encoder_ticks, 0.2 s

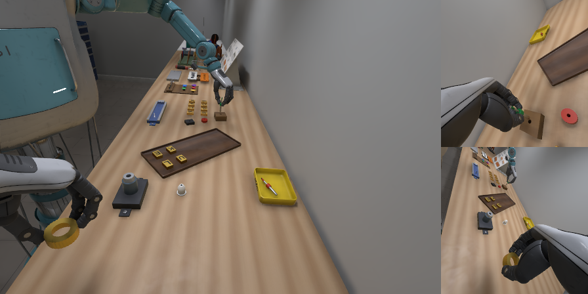R joints 107 44 -125 87 -44 39 122, 513 -197 156, 0 0 -100, 29 96 0, 29, tips 16 24 124, 21 67 125, 4 70 125. L joints 6 95 -37 93 99 -18 -7, 403 550 84, 0 0 -100, -100 5 0, 6, tips 14 -35 123, 22 -57 126, 4 -55 124. Torso joints 386. Base. Camera 776 -279 423, -33 78 -53, 89 45 9
3263,2551,631,3034,1547,2493,3435,29,16,24,124,21,67,125,4,70,125,2119,3127,1630,3108,3170,1841,1973,6,14,-35,123,22,-57,126,4,-55,124,386,0,0,2048

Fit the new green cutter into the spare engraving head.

3263,2552,631,3034,1547,2493,3435,15,16,38,121,20,61,124,4,63,123,2107,3198,1652,3210,3043,1842,2169,0,16,-43,121,21,-48,122,4,-55,123,386,0,0,2048
